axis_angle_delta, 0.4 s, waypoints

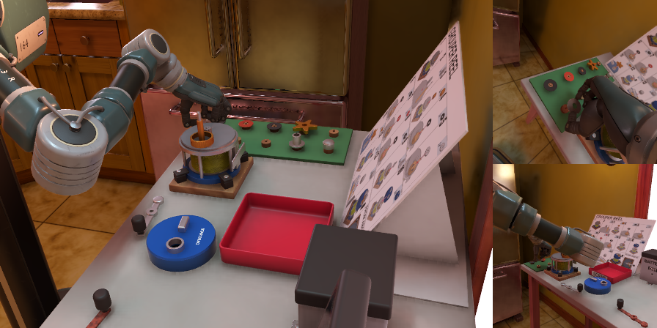R 442 39 47, -2 9 -100, 96 29 0, 17, tips 17 24 107, 17 68 108, 6 45 64, -10 43 56, -22 42 52. Base. Camera 640 -951 554, -10 85 -52, 99 8 -6

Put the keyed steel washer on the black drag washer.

position: 0.7 -5.1 6.2; rotation: 0.00 0.00 -1.00 24.9; gripper: 0.2; thumb: 0.0 0.3 -0.2; index: 0.1 -0.6 -0.2; middle: 0.0 0.0 0.0; ring: 0.0 0.0 0.0; little: 0.1 -0.1 0.1
base: 0.0 0.0 0.0
